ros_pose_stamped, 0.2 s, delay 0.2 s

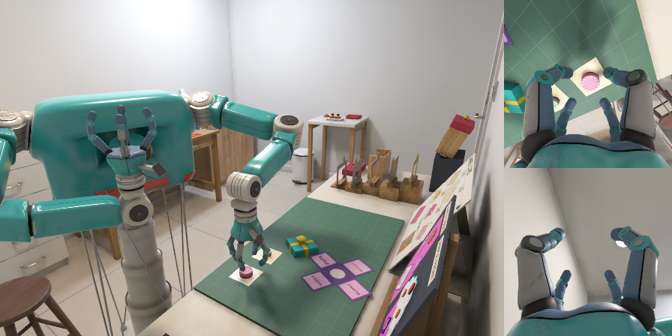R 371 -35 487, 6 1 100, -98 20 6, 86, tips 0 -50 123, 49 0 123, 0 50 123, -49 0 123. L 430 215 72, 1 1 -100, 55 -83 0, 60, tips 0 37 123, 37 0 123, 0 -37 123, -37 0 123. Camera 1042 -126 579, -81 48 -33, 52 85 -4
right_pose: {position: {x: 0.3710, y: -0.0347, z: 0.4873}, orientation: {x: 0.015, y: 0.026, z: 0.632, w: 0.774}}
right_gripper: {position: 0.0860}
right_thumb: {thumb_x: 0.0000, thumb_y: -0.0499, thumb_z: 0.1234}
right_index: {index_x: 0.0495, index_y: 0.0000, index_z: 0.1230}
right_middle: {middle_x: 0.0000, middle_y: 0.0495, middle_z: 0.1230}
right_ring: {ring_x: -0.0495, ring_y: 0.0000, ring_z: 0.1230}
left_pose: {position: {x: 0.4305, y: 0.2147, z: 0.0720}, orientation: {x: -0.957, y: -0.290, z: -0.006, w: 0.003}}
left_gripper: {position: 0.0603}
left_thumb: {thumb_x: 0.0000, thumb_y: 0.0370, thumb_z: 0.1229}
left_index: {index_x: 0.0366, index_y: 0.0000, index_z: 0.1232}
left_middle: {middle_x: 0.0000, middle_y: -0.0366, middle_z: 0.1232}
left_ring: {ring_x: -0.0366, ring_y: 0.0000, ring_z: 0.1232}

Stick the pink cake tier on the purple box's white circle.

right_pose: {position: {x: 0.3593, y: -0.0357, z: 0.4825}, orientation: {x: -0.001, y: 0.001, z: 0.639, w: 0.769}}
right_gripper: {position: 0.0862}
right_thumb: {thumb_x: 0.0000, thumb_y: -0.0494, thumb_z: 0.1234}
right_index: {index_x: 0.0498, index_y: 0.0000, index_z: 0.1230}
right_middle: {middle_x: 0.0000, middle_y: 0.0498, middle_z: 0.1230}
right_ring: {ring_x: -0.0498, ring_y: 0.0000, ring_z: 0.1230}
left_pose: {position: {x: 0.4304, y: 0.2147, z: 0.0719}, orientation: {x: -0.957, y: -0.289, z: -0.006, w: 0.003}}
left_gripper: {position: 0.0607}
left_thumb: {thumb_x: 0.0000, thumb_y: 0.0372, thumb_z: 0.1228}
left_index: {index_x: 0.0372, index_y: 0.0000, index_z: 0.1230}
left_middle: {middle_x: 0.0000, middle_y: -0.0371, middle_z: 0.1230}
left_ring: {ring_x: -0.0372, ring_y: 0.0000, ring_z: 0.1230}
